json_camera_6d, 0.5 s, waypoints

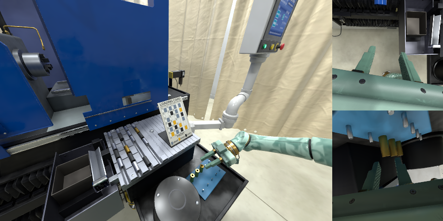R 187 249 529, -86 51 6, 22 47 -85, 31. L -413 136 96, -20 54 82, 92 -18 34, 50. Base. Head -23 29. Camera 544, 0 -88 -48
{"right": {"position": [0.187, 0.249, 0.529], "rotation": [0.462, 0.720, 0.519, 0.223, 0.472, -0.853], "gripper": 0.031}, "left": {"position": [-0.413, 0.136, 0.096], "rotation": [-0.335, -0.822, 0.461, 0.921, -0.183, 0.344], "gripper": 0.050}, "base": [0.000, 0.000, 0.000], "head": [-0.399, 0.499]}

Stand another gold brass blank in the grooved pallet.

{"right": {"position": [0.186, 0.284, 0.548], "rotation": [0.463, 0.726, 0.509, 0.214, 0.465, -0.859], "gripper": 0.031}, "left": {"position": [-0.413, 0.136, 0.096], "rotation": [-0.335, -0.822, 0.461, 0.921, -0.183, 0.344], "gripper": 0.050}, "base": [0.000, 0.000, 0.000], "head": [-0.399, 0.499]}
